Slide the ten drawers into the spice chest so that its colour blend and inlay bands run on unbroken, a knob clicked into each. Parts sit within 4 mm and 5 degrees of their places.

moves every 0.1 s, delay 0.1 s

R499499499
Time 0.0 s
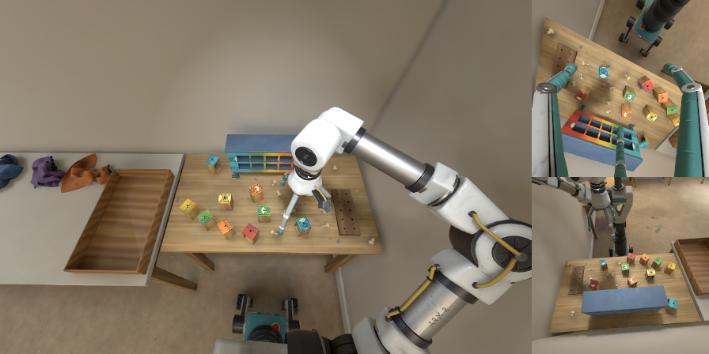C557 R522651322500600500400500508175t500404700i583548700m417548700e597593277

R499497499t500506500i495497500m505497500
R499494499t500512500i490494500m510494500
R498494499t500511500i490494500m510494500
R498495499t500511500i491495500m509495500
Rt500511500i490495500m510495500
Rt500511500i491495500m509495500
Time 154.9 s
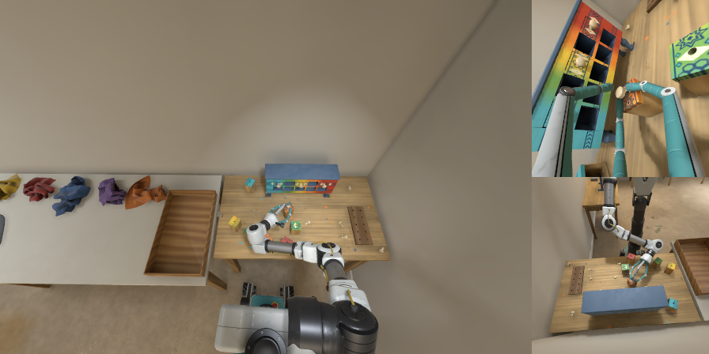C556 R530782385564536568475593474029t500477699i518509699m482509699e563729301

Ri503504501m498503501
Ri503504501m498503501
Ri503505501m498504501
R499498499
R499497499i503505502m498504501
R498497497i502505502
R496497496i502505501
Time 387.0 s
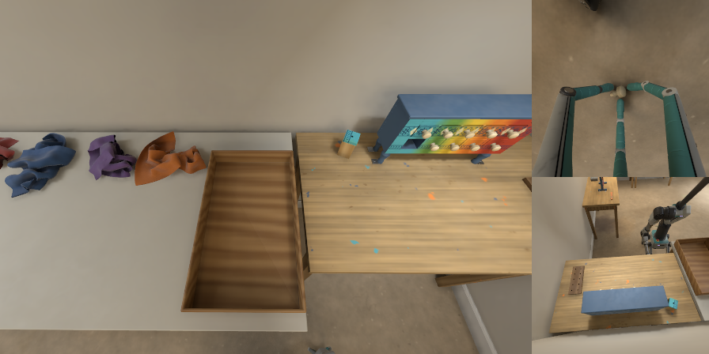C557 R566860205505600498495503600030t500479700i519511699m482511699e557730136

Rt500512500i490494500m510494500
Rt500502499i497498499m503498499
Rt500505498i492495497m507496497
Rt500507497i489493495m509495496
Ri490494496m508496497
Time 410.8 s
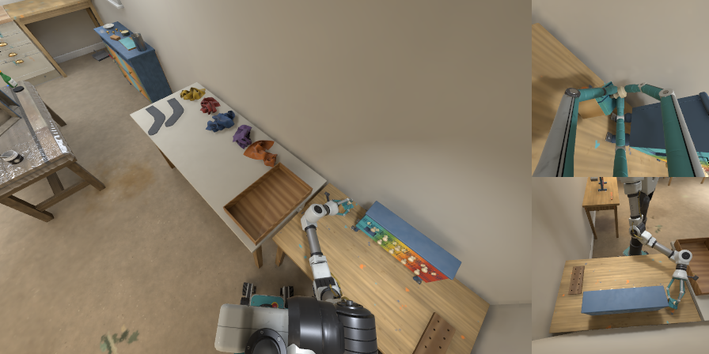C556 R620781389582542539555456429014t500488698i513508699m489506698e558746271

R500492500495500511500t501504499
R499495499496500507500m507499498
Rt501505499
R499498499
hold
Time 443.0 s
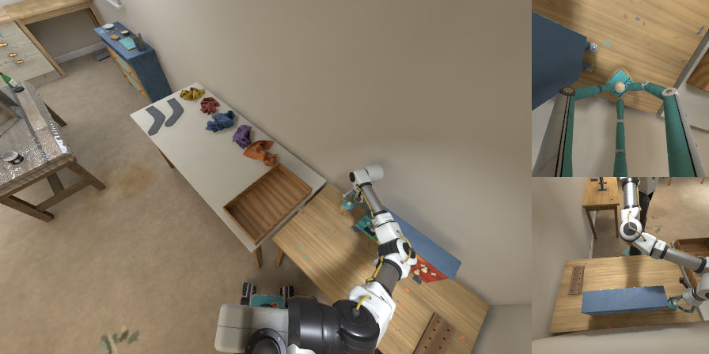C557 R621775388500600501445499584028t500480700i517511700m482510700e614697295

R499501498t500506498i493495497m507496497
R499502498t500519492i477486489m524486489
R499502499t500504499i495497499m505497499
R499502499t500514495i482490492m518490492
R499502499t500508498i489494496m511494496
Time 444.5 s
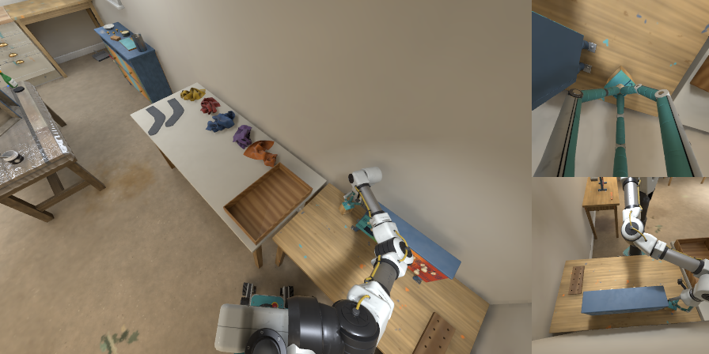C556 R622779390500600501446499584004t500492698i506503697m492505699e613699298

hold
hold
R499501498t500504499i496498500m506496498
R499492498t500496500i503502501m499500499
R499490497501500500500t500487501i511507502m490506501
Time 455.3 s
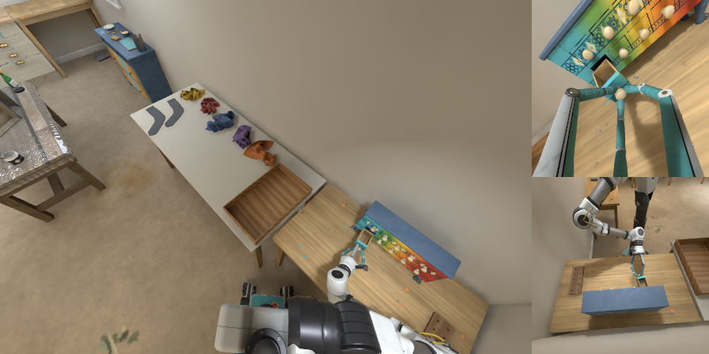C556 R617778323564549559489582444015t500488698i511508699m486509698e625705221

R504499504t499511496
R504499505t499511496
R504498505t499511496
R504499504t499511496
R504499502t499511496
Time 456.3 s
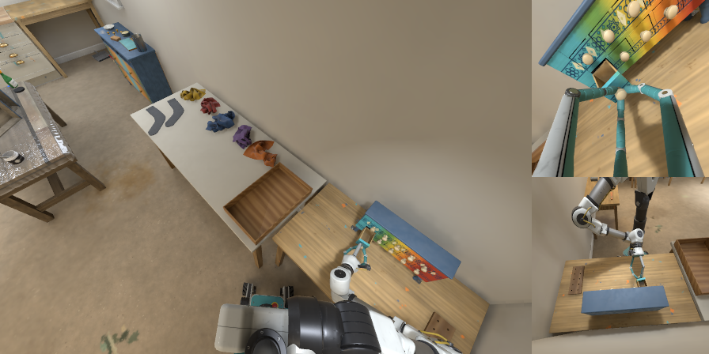C556 R621778325564547560489584447015t500489698i511508699m487509698e627703222

Rt499509497i474492489
Rt499509497
R506501505t499509497
Rt499509498
Rt499509498m528487488
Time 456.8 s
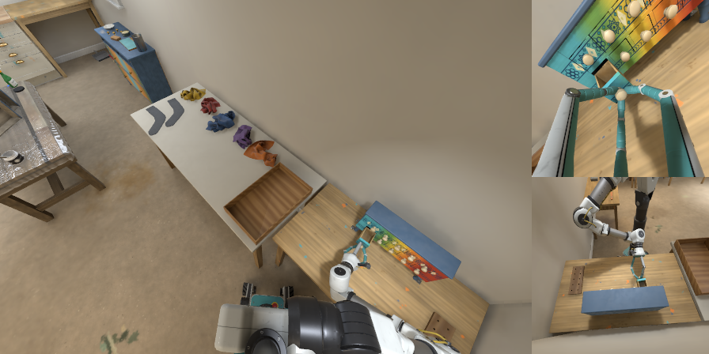C556 R622778326565548559487584447014t500490697i511509698m487510698e627705222

Rt499509498
Rt499509497i475490490
Rt499509497m528486488
R503499502t499509497i476490490
R501499501501500499500t499509497
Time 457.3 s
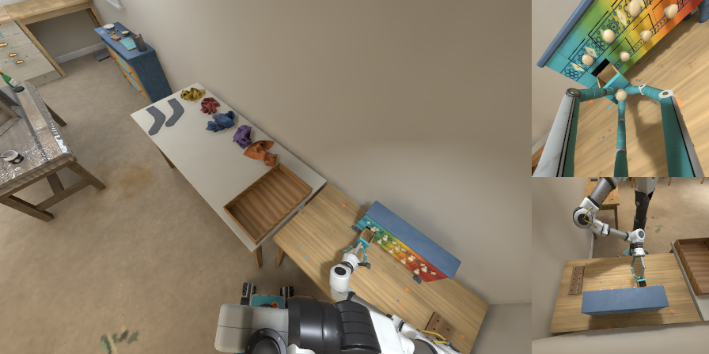C556 R622778326565548559487583446015t500490698i510510698m487511698e627705223

R499499498501499499500t499509497
R496499495t499509497
R493499493501498499500t499510497
R490500492t499510496
R490500494t499511496m528486487
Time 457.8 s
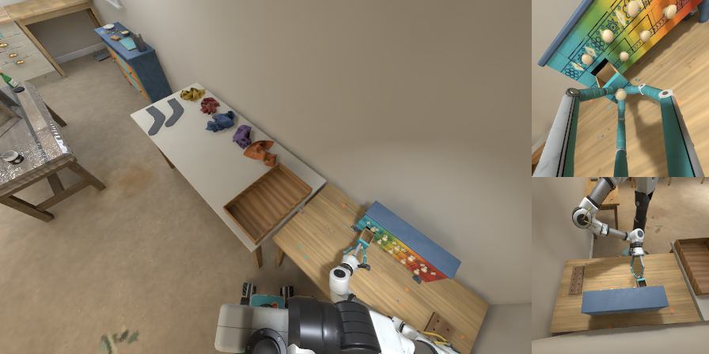C556 R620778324564547560488584447015t500489698i511509698m487510698e626704221

R491500496t499511496
Rt499511497
Rt499511497
Rt499511496
Rt499511496
Rt499511496i476490490m527485488
Rt499511496
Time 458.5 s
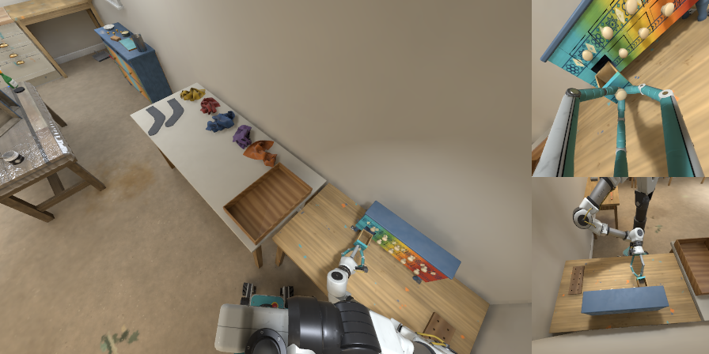C556 R617778323564547561488584447015t500489698i511509698m487510698e625705220

Rt499511496
Rt499511496
Rt499511496m528486487
Rt499511496
Rt499511496
Rt499511496
R499499500501500499500t499511496m528485487
R500499500502500497500t499511496
R501498501504500495500t499511496
R501498501505500495500t499511496i477490490
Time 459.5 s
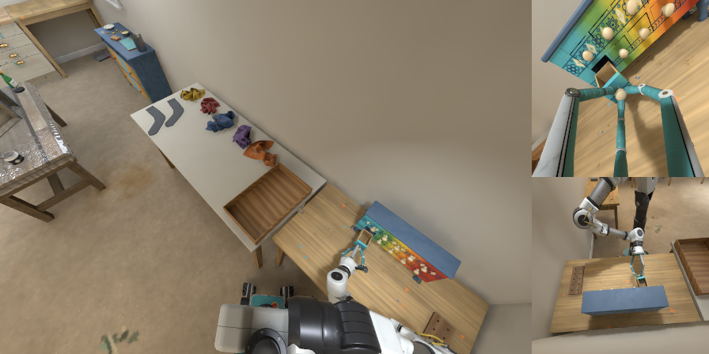C556 R617778323565546561489585448015t500489698i511509698m487510698e625706220

R501498502505500496500t499511496
R502498503503500497500t499512496
R504499504t499512496
R504499504t499512496
R504499503t499512496
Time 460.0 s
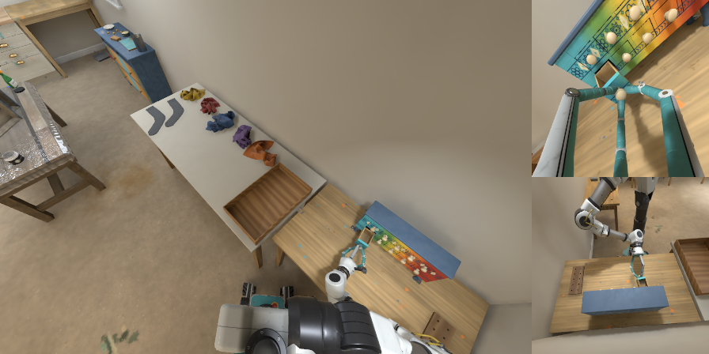C556 R619777324567539563494588452015t500489698i511509698m487510698e623708220

R503499502t499512496
R503498500t499512496
R503498500t499512496
R503499501500501500500t499512496
R502499504500502500500t499512496
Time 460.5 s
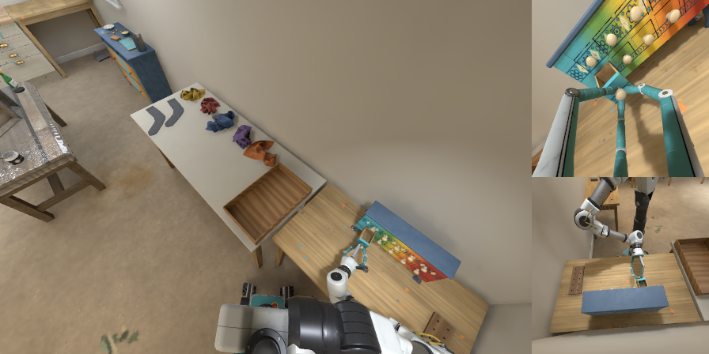C556 R621777325567539563494588452015t500489698i511509698m487510698e624707221

R501499505500503500500t499512496m528484487
R500499504t499512496
Rt499512496m527484487
Rt499512496m527485488
Rt499512496
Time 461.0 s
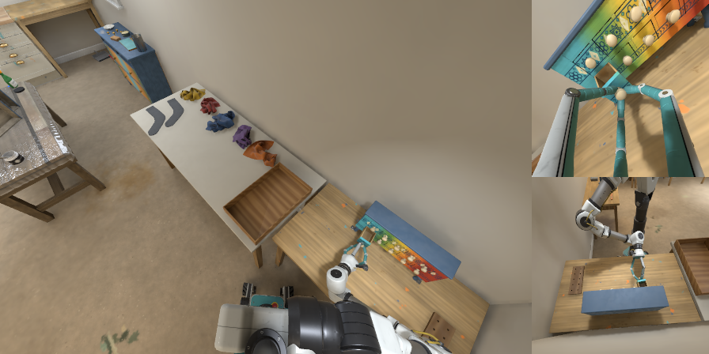C556 R622778327569539561493588452015t500489698i511509698m487509698e623709221

Rt499512496
R499498500t499512496m528484487
R500499505500503500500t499512496
R502500512500505500500t499512496m527485488
R507501520500507500500t499512496
R514501527500507500500t499512496i477490490
R520501529500505500500t499512496
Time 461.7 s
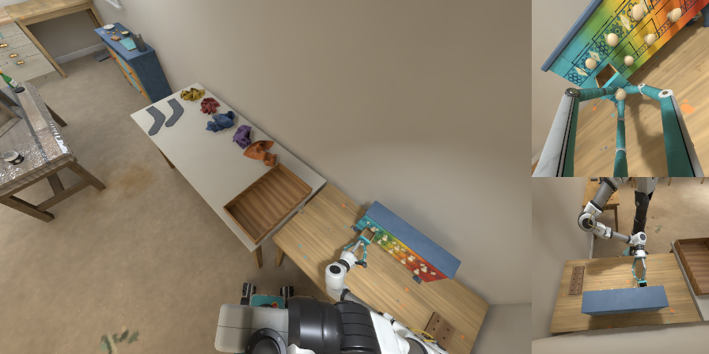C556 R623778330571539558490588453015t500489698i511509698m487509698e620713223

R524500529500503500500t499512496
R522500524t499512496
R518499518t499512496m527484487
R512499512t499512496
R508499507500500500500t499512496
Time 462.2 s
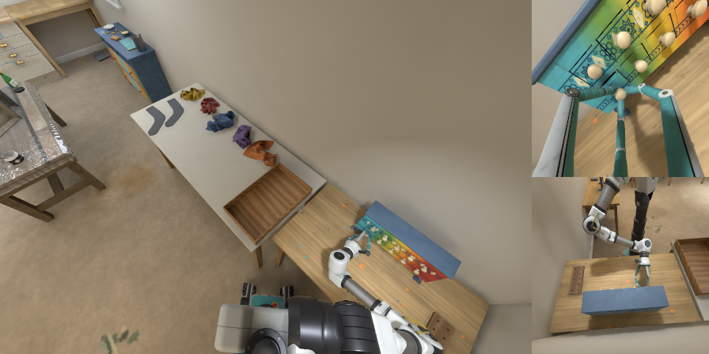C556 R632778341574539554488588453015t500489698i511508698m487509698e619716230

R504499504t499512496
Rt499512496m528485487
Rt499512496
Rt499512496m527485488
Rt499512496
Rt499512496
Rt499507498i487494495m516491494
Rt500501500i499499500m502499500
Rt500499500i501500500m499500500
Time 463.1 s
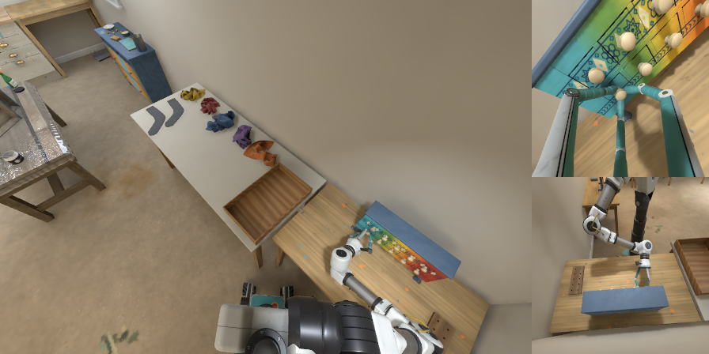C556 R635778343574539554488588453016t500488698i512509699m486510698e620716231

Rt500498500i501501500m499501500
Rt500497500i501501500m499501500
Rt500496501i502501500m498501500
Rt500490501i505502500m495502500
Rt500488502i506502500
Rt500486503i505501501m498501501
Rt500486504m500500501
Rt500486504
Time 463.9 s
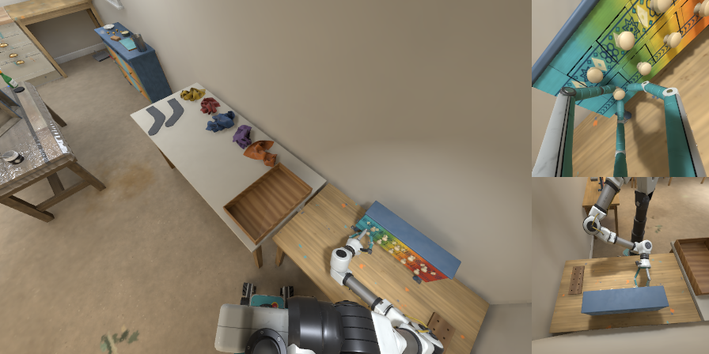C556 R635779343574539554488588453029t500483697i519511699m480512699e620716231

Rt500485503
Rt500485503
Rt500484504m499500500
R501497504501500499500
R501497503502500498500t500484504
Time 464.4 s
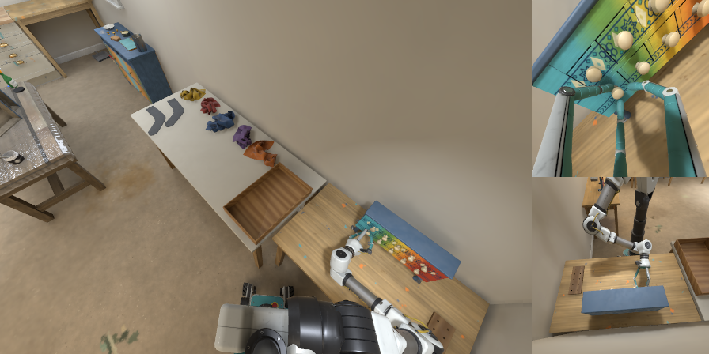C556 R634779342574539554488588453032t500480698i520511699m480512699e620716231

R500498503504500495500t500484504
R500498502507500492500t500483503
R499498502510500490500t500484503
R498499501511500489500
R497499500511500489500
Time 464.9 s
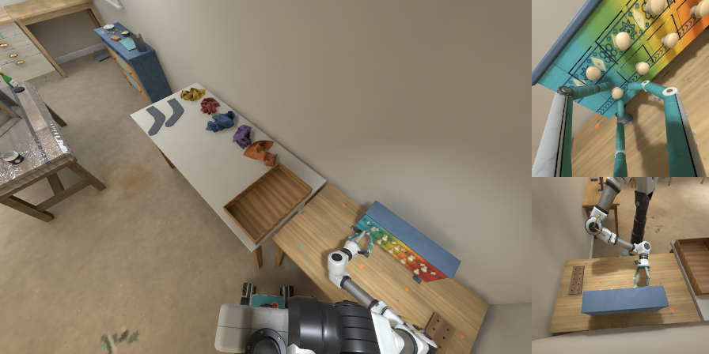C556 R634779342577528557496592461037t500473700i520511699m479512699e617719231

R496499498508500491500
R492499494506500493500t500496501
R486498488506500494500t500501500
R478496480506500494500t500510498
R471492472505500495500t500511498
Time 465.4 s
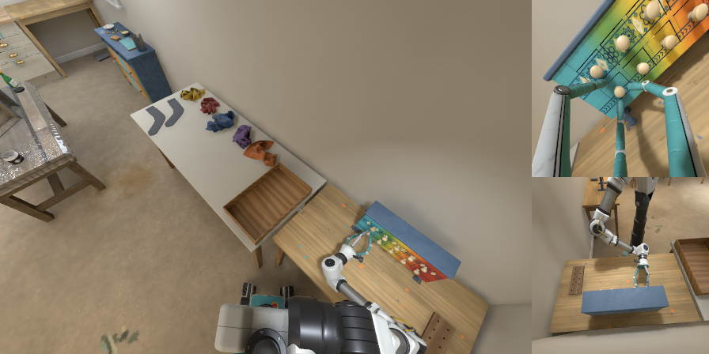C556 R631778339580512559507596471041t500466702i520511699m479512699e612724230

R465490468504500496500t500508498
R463487466503500497500t500504499
R466488468502500497500
R473490475502500498500
R482493483
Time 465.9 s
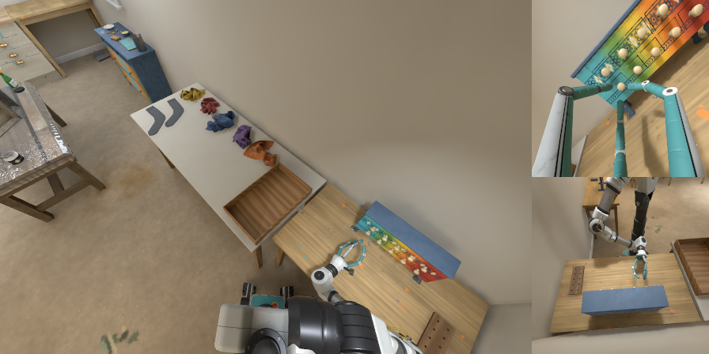C556 R617773326580505560512596476034t500476699i520511699m479512699e608726224

hold
hold
hold
hold
hold
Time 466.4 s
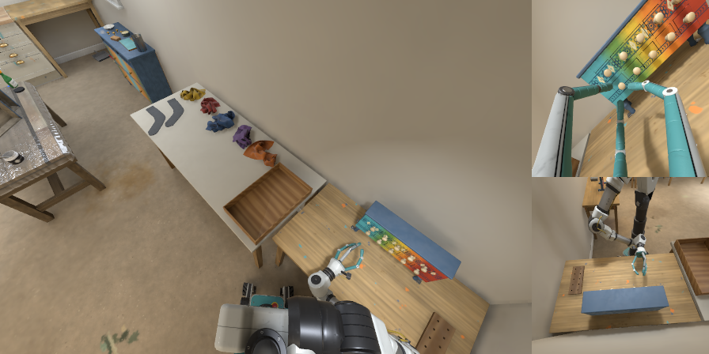C556 R614772323580504560513596477034t500477699i520511699m479512699e607727222

hold
hold
hold
hold
hold
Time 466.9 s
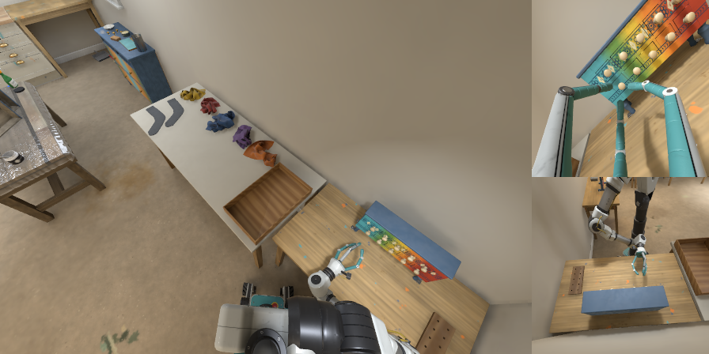C556 R614772323580504560513596477034t500477699i520511699m479512699e607727222

done
